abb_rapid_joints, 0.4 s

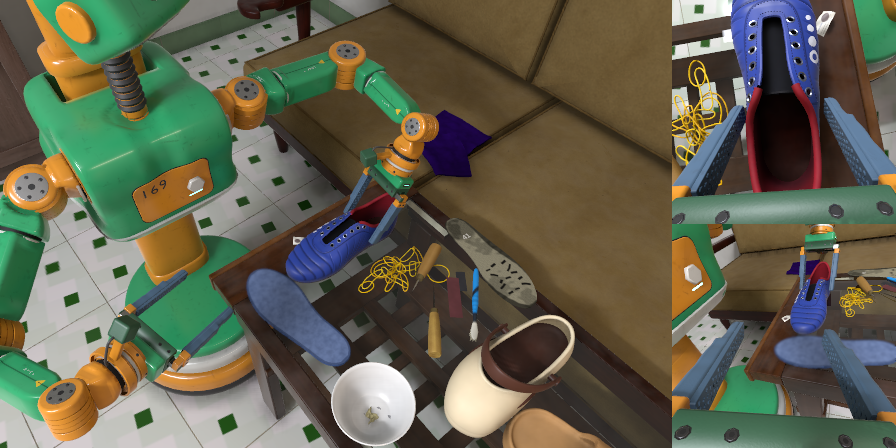R joints 56 46 -45 84 -41 91 -58, 319 -59 625, -36 89 -27, 92 29 -28, 80. L joints 70 92 -78 95 -59 84 -96, 275 299 495, -5 -51 -86, -100 8 1, 80. Torso joints 364. Camera 755 -148 1273, -50 40 -77, 61 79 1
T_ROB_R: MoveAbsJ [56.0,46.3,-45.2,84.3,-41.3,90.8,-58.1], vmax, fine, tool0;
T_ROB_R: g_MoveTo 80.0;
T_ROB_L: MoveAbsJ [69.6,92.1,-78.1,94.7,-59.4,84.2,-95.9], vmax, fine, tool0;
T_ROB_L: g_MoveTo 80.0;
Set_torso [364.4];

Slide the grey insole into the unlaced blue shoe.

T_ROB_L: MoveAbsJ [71.7,92.1,-75.2,93.2,-59.1,89.2,-94.7], vmax, fine, tool0;
